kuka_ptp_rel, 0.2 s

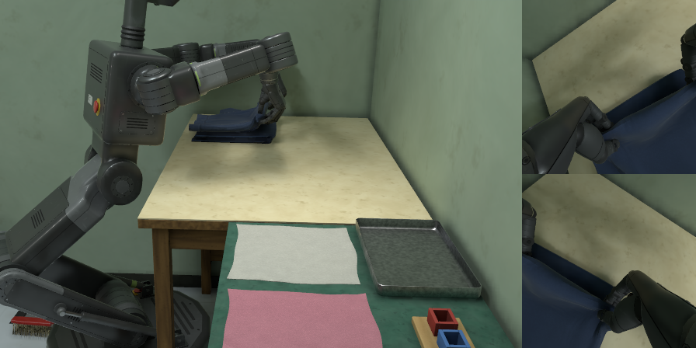R joints 115 9 -106 84 -80 74 -72, 503 60 78, -36 38 -85, 74 -44 -51, 3, tips 19 31 125, 20 49 125, 4 50 123, -12 45 121, -27 49 109. L joints 97 30 -78 58 90 -92 2, 597 220 77, -52 12 -85, -74 44 51, 4, tips 15 -27 124, 21 -44 124, 4 -46 125, -12 -47 122, -27 -88 110. Torso joints 188. Base. Camera -382 -1621 559, 44 83 -34, 89 -46 2

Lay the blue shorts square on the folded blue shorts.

R: PTP_REL {A1 -0.27, A2 0.15, A3 -0.21, A4 -0.38, A5 -0.15, A6 -0.06, A7 -0.01}
R: GRIP(0.4)
L: PTP_REL {A1 -0.22, A2 -1.04, A3 -0.07, A4 -1.59, A5 -0.27, A6 0.35, A7 -0.62}
L: GRIP(0.0)
